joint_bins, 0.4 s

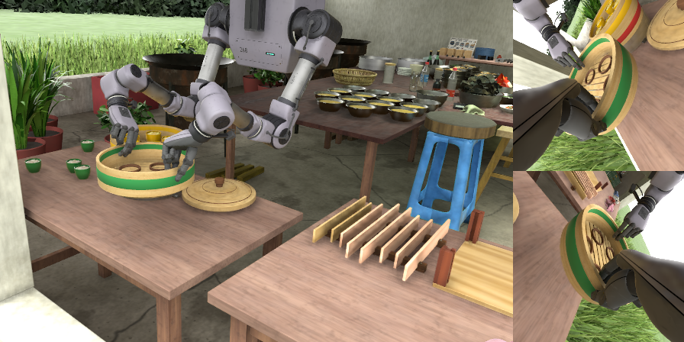R joints 21 -6 102 31 -101 -83, 538 -135 244, 35 0 -94, 0 100 0, 3, tips 15 41 124, 22 59 125, 5 58 125, -12 42 56, -28 39 52. L joints 21 -7 102 31 -101 -83, 538 132 244, 34 0 -94, 0 100 0, 3, tips 14 -38 124, 21 -55 125, 5 -56 125, -12 -42 56, -28 -40 51. Torso joints 527. Base. Camera 1283 1078 711, -70 -62 -35, -67 74 5

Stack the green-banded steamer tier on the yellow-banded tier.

138 127 141 130 109 141 0 128 128 128 128 128 128 128 128 128 128 128 128 128 129 127 137 127 141 130 109 141 0 128 128 128 128 128 128 128 128 128 128 128 128 128 128 128 128 128 128 128
